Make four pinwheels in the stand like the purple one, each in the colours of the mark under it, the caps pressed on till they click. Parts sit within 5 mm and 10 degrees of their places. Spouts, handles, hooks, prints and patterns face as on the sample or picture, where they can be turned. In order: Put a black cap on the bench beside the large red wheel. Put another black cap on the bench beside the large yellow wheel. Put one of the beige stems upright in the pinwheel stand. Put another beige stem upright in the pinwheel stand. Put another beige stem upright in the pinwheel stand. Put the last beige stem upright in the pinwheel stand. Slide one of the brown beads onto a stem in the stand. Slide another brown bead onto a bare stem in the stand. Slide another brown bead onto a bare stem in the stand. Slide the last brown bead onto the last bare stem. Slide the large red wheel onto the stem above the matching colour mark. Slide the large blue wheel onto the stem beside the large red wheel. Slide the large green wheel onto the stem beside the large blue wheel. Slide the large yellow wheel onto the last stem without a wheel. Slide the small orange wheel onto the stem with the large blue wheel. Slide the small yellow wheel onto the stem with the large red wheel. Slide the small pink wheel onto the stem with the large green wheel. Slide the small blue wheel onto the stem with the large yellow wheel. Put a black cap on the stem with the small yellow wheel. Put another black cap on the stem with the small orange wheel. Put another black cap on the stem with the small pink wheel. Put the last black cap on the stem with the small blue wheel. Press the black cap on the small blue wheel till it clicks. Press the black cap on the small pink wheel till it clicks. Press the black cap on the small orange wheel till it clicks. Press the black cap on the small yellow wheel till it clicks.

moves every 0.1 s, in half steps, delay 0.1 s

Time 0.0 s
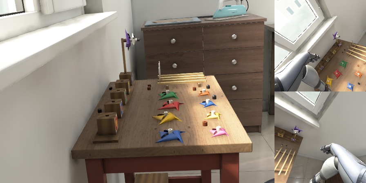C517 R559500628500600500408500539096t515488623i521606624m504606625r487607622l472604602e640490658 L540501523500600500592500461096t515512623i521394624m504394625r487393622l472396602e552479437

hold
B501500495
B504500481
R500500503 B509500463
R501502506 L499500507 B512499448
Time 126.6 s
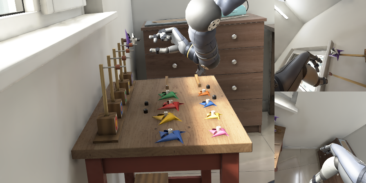C517 R596492651500600500424500565096t515488623i521606624m504606625r487607622l472604602e682483656 L513548566400501507495567426045t515492627i521410628m505454603r490460566l479461560e544517479

Lt500509498i497493498m501500488
Lm500501494
hold
L502502494501500496500t500492501i499508501m500500498
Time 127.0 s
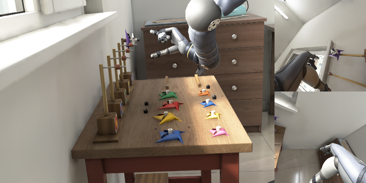C517 R596492651500600500424500565096t515488623i521606624m504606625r487607622l472604602e682483656 L513548566400501507495567426072t515512623i516394624m506456576r490460566l479461560e544517479

L504506485501500486500t500489501i500512501
L505512475501498477500t500487501i500512501
L507514469500498472500t500488500i500508499
L508516465501498467500t500488500i500509499
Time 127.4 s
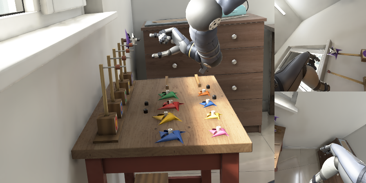C517 R596492651500600500424500565096t515488623i521606624m504606625r487607622l472604602e682483656 L513549563401511507502567426055t515501624i515407626m506456574r490460566l479461560e544517475

L508518462502498466500t500487500i500511500e496478463
L509518461501498464500t500487500i500513500
L508518462501498464500t500489500i500512500
L508518462502498463500t500491500i500512500
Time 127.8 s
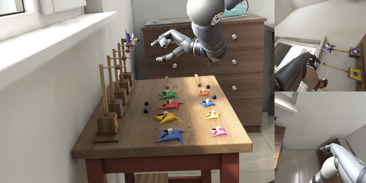C517 R596492651500600500424500565096t515488623i521606624m504606625r487607622l472604602e682483656 L515554556406533506518566427037t515488624i515417625m506456574r490460566l479461560e544512467

L506520461502498463500t500492500i500512500
L506520461501498462500t500491500i500505500
L506520461501498462500t500497500i500505500
L506520461502498463500t500496500
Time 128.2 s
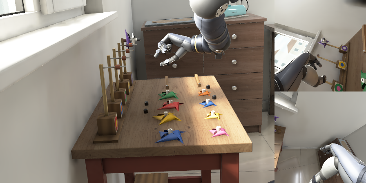C517 R596492651500600500424500565096t515488623i521606624m504606625r487607622l472604602e682483656 L517560546421561505539557428016t515476625i515432625m506456574r490460566l479461560e544506457

L505522463501498464500t500496499i500506499
L505522463501498464500t501483495i502517494m500500498r500500498l500500498
L505522463502498463500t500496499i500504499m501500500r499500500l501500500
L503522461501498462500t501490497i502509497m500500498r500500498l500500498
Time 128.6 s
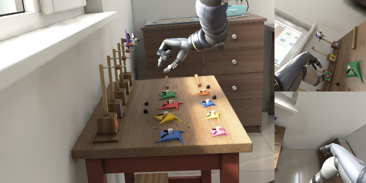C517 R596492651500600500424500565096t515488623i521606624m504606625r487607622l472604602e682483656 L519565539438578504553546429010t515471624i515437625m506456574r490460566l479461560e546499448

L502524463501498462500t499508502i498490503m500500501r500500501l500500501
L504526464502498463500r500500501l500500501
L504526464501498464500
L502528466501498464500m500500501
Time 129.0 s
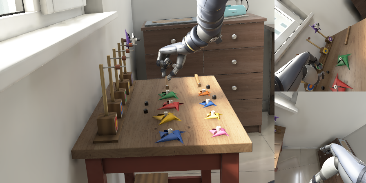C517 R596492651500600500424500565096t515488623i521606624m504606625r487607622l472604602e682483656 L521571530466594504566527430005t515468623i516438624m506456574r490460565l478461559e548491441

L501530470501498464500t500501501
L501526477500498472500
L499522486500498482500
L499516494500500490500
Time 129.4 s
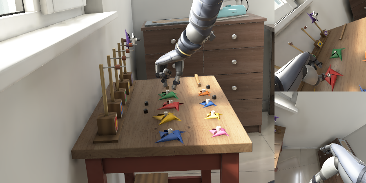C517 R596492651500600500424500565096t515488623i521606624m504606625r487607622l472604602e682483656 L522578523490599504572510431010t515471624i515436625m506456574r490460566l479461560e549487438

L501508498501500496500
hold
hold
hold
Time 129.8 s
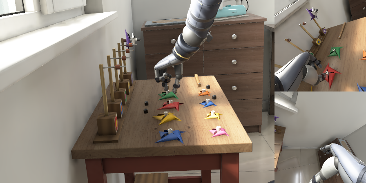C517 R596492651500600500424500565096t515488623i521606624m504606625r487607622l472604602e682483656 L523580522495600505573507432010t515471625i515435625m506456575r490460566l479461560e549487438

L500514500500498500500
L500528500
L500534500499498502500
L500534500e492516516
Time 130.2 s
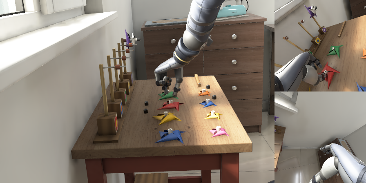C517 R596492651500600500424500565096t515488623i521606624m504606625r487607622l472604602e682483656 L523584522495600504573507432010t515471625i515435625m506456575r490460566l479461560e549489439

L500530500
L499522502
L500512500
hold
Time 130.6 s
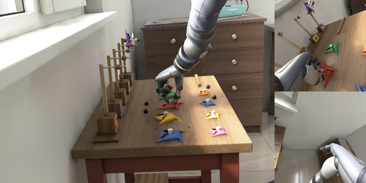C517 R596492651500600500424500565096t515488623i521606624m504606625r487607622l472604602e682483656 L523590522495600504574507433010t515471625i515435625m506456575r490460566l479461560e548492442

hold
Lt500495500i500503500
Lt500494500i500504500
Lt500494500
Lt500495500i500504500
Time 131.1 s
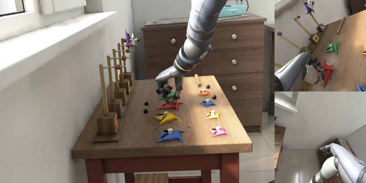C517 R596492651500600500424500565096t515488623i521606624m504606625r487607622l472604602e682483656 L523590522495600504574507433004t515467625i515438625m506456574r490460566l479461560e548492442

Lt500495500i500501500
Lt500494500i500499500
Lt500494500i500499500
Lt500496499i500502500
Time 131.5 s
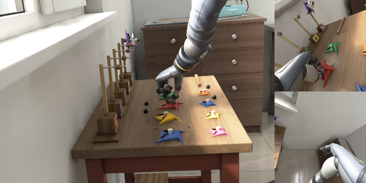C517 R596492651500600500424500565096t515488623i521606624m504606625r487607622l472604602e682483656 L523590522495600504574507433000t515462625i515438626m506456575r490460566l479461560e548492442

Lt501495497i501507498m500500499r500500499l500500499
Lt501493497i501510497m500500497r500500497l501500497
hold
Lt501492498m500500497r500500497
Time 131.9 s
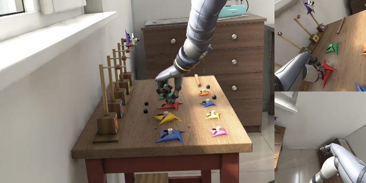C517 R596492651500600500424500565096t515488623i521606624m504606625r487607622l472604602e682483656 L523590522495600504574507433000t515461624i515439625m506456573r490460564l479461558e548492442

Li501508498m500500497r500500497l501500498
Lm500500497l500500498
hold
L500498500m500500497r500499497l500500498
L501482498501500508500
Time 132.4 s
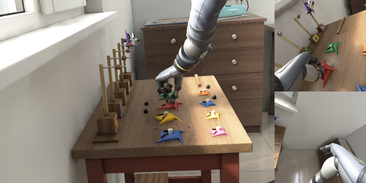C517 R596492651500600500424500565096t515488623i521606624m504606625r487607622l472604602e682483656 L523590522495600504574507433000t515461624i515439626m507456569r490460561l479461555e548492442

L502462494499502520500
L500450484499502530500t500495498i501506498m500500498r500499499l500499499
L498448475499502536500i501505499m500500499r500499500
L495454465499504538500m500500501r500499501l500499501
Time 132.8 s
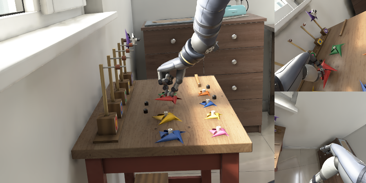C517 R596492651500600500424500565096t515488623i521606624m504606625r487607622l472604602e682483656 L522581520478597504571519432000t515461625i515439625m507456566r490459558l478460553e550490438

L495460459499504538500
L493464455501504537500t501494498i501507498m500500501
L490464453501502537500t501493498l501500500
L489466450499502538500t501492498i501508498m500500499r500500499l500500499
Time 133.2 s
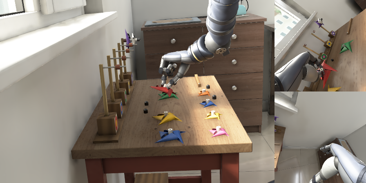C517 R596492651500600500424500565096t515488623i521606624m504606625r487607622l472604602e682483656 L519572511451587505561538430000t515461624i516439626m507456567r490458559l478459554e554485432

L489470450499504538500m500500498
L488472449498504537500r500499498l500499498
L486472447498502537500m500500498
L488474446499502538500
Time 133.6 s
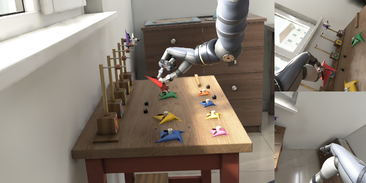C517 R596492651500600500424500565096t515488623i521606624m504606625r487607622l472604602e682483656 L516564500429570506546553429000t515461625i516439626m507456566r490458558l478459553e556481429

L486474445499504538500
L485476446499504538500
L485476449499504538500t501494498i501507498
L484476450499502538500t501493498i501508498
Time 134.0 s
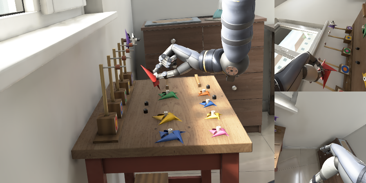C517 R596492651500600500424500565096t515488623i521606624m504606625r487607622l472604602e682483656 L512557488412546508527564428000t515461625i516439626m507456565r490457557l478459552e558480428

L482476449499502538500t501494498i501507498m500500501
L478476451499502538500t501493498i501508498
L477478452499502538500t501495498i500505498r499501501l500501501
L472482461499502536500m500500501
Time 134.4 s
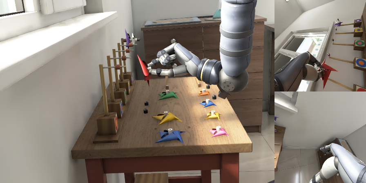C517 R596492651500600500424500565096t515488623i521606624m504606625r487607622l472604602e682483656 L508552478403523510508568427000t515461625i516440626m507456565r490457557l478459552e557482428

L469488469499502533500m500500502r500501502l501501502
L469494485500502526500
L474498497500500516500
L486500501499500507500
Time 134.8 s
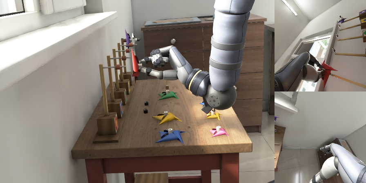C517 R596492651500600500424500565096t515488623i521606624m504606625r487607622l472604602e682483656 L501548472401497512489567427000t515462624i515439625m507456567r490459559l479460554e556488430

hold
hold
L500500500500498500500
hold
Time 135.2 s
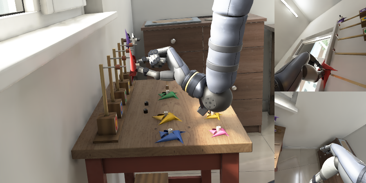C517 R596492651500600500424500565096t515488623i521606624m504606625r487607622l472604602e682483656 L500548472401495512488567427000t515462624i515439625m507456567r490459560l479460554e556489431

L496500502500500497500
L493498502499500494500
L487496503499500494500
L483498502499500494500
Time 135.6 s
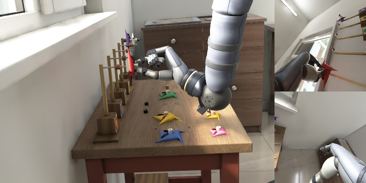C517 R596492651500600500424500565096t515488623i521606624m504606625r487607622l472604602e682483656 L499548472401497512489567427000t515462624i515439625m507456567r490459560l479460554e556488431

L479498501
L473498501
L469500503
L466500503
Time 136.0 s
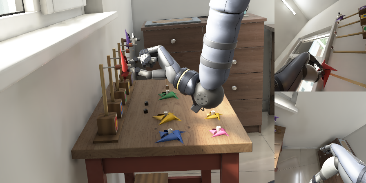C517 R596492651500600500424500565096t515488623i521606624m504606625r487607622l472604602e682483656 L493548473401500512491567426000t515462624i515439625m507456567r490459560l479460554e556488431

L469500503
L473500501
L483500502
hold
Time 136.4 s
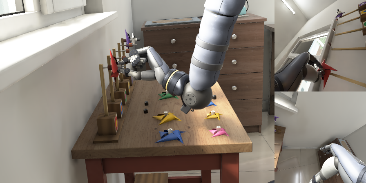C517 R596492651500600500424500565096t515488623i521606624m504606625r487607622l472604602e682483656 L487548473401500512491567426000t515462624i515439625m507456567r490459560l479460554e555489432

L500498500
hold
hold
L500500500t500497499i500503499
Lt499500500i500500501
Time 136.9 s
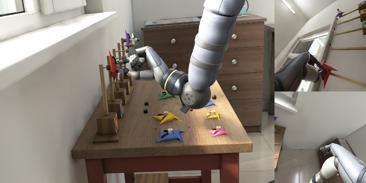C517 R596492651500600500424500565096t515488623i521606624m504606625r487607622l472604602e682483656 L486548473401500512491567426000t515462624i515439625m507456567r490459560l479460554e555489432

Lt500502500i500498500
Lt500503500i500497500
Lt501504500i500496499
Lt500507500i499496500m500500502r500500502l500500501
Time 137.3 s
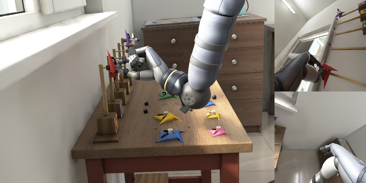C517 R596492651500600500424500565096t515488623i521606624m504606625r487607622l472604602e682483656 L486548473401500512491567426002t515463624i515438626m507456567r490459560l479460554e555489432

Li499499500m500501503l500501502
Lt500505500m499501505r500500503l500501504
Li500501500l500501504
Lr500500502l500500502
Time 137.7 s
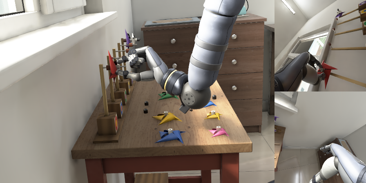C517 R596492651500600500424500565096t515488623i521606624m504606625r487607622l472604602e682483656 L486548473401500512491567426009t515470624i515434626m507457570r490459562l479461556e555489432

Lm500500502r500500502l500500502
Lm500499502
L514500499501500498500r500500502
L538500498501500493500r500501501
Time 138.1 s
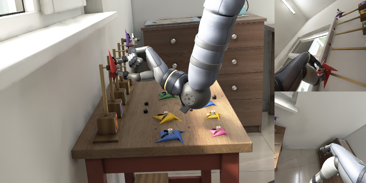C517 R596492651500600500424500565096t515488623i521606624m504606625r487607622l472604602e682483656 L486548473401500512491567426010t515471624i515434626m506457573r490459564l478461559e555489432

L559500494501498486500
L570502493503496477500r500501501
L564508491504494470500
L547514490504494467500
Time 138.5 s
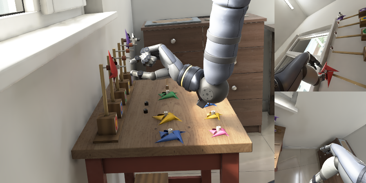C517 R596492651500600500424500565096t515488623i521606624m504606625r487607622l472604602e682483656 L496548472401508511497568427011t515471624i515435626m506456574r490459565l478461560e557484429

L532518490502494466500
L523518491504494464500
L519518490505494465500
L516518490505494465500
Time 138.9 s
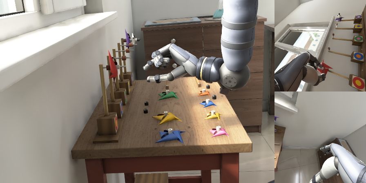C517 R596492651500600500424500565096t515488623i521606624m504606625r487607622l472604602e682483656 L506553470407536506521568430011t515471624i515435626m506456574r490460566l478461560e559476426

L513518490504494464500
L510518490504494464500e513468490
L509520492504494467500e519474487
L508520491504494467500e516476490
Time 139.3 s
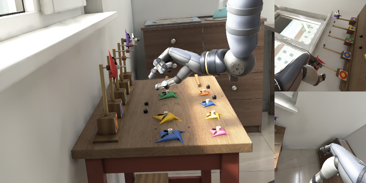C517 R596492651500600500424500565096t515488623i521606624m504606625r487607622l472604602e682483656 L510558467419559503542561433011t515471624i515435626m506456574r490460566l478461560e561469424

L508520491504494464500e514472493
L506520489504492464500e507470498
L506522489504492464500e507474498
L506522489504494464500e511480496
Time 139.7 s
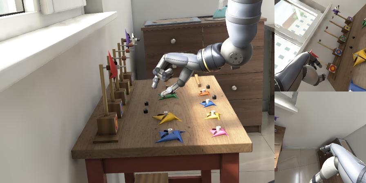C517 R596492651500600500424500565096t515488623i521606624m504606625r487607622l472604602e682483656 L512563465437578501560550438011t515471624i515435626m506456574r490460566l478461560e564463423

L505522491505494465500
L505524491505494465500
L503526490502494466500
L503528490502494466500
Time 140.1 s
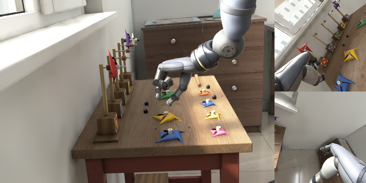C517 R596492651500600500424500565096t515488623i521606624m504606625r487607622l472604602e682483656 L514569463461592502575533442011t515471624i515435626m506456574r490460566l478461560e566460422

L505528491504494467500
L504530493503494468500
L502530494503494474500
L500524497502496481500
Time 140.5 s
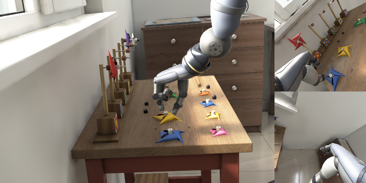C517 R596492651500600500424500565096t515488623i521606624m504606625r487607622l472604602e682483656 L516576461485599503583514446011t515471624i515435626m506456574r490460566l478461560e565460422

L498516499500498490500
hold
L500500500500500500500
hold
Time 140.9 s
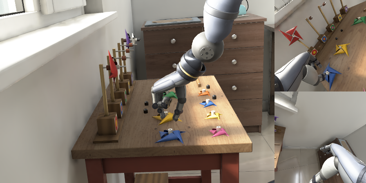C517 R596492651500600500424500565096t515488623i521606624m504606625r487607622l472604602e682483656 L516580461494600503585507448011t515471624i515435626m506456574r490460566l478461560e564462423

hold
L500514500
L500528500
L500536500501502498500
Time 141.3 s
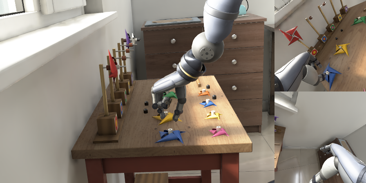C517 R596492651500600500424500565096t515488623i521606624m504606625r487607622l472604602e682483656 L516581461494600503585507448011t515471624i515435626m506456574r490460566l478461560e564463423

L500536500
L502530501498500499500
L502522501
L500512500
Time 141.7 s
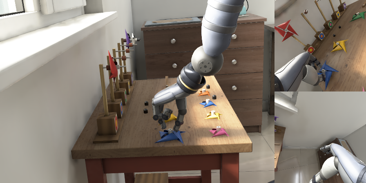C517 R596492651500600500424500565096t515488623i521606624m504606625r487607622l472604602e682483656 L516589461495600504585506448011t515471624i515435626m506456574r490460566l478461560e561469424

hold
hold
Lt500496500i501505500
Lt500495500i501506500
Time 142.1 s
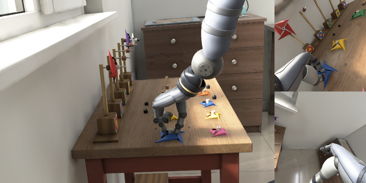C517 R596492651500600500424500565096t515488623i521606624m504606625r487607622l472604602e682483656 L516590461495600503585506448011t515471624i515435626m506456574r490460566l478461560e561471425

Li501506500
Lt500496500i500506500
Lt500495500i500501500
hold
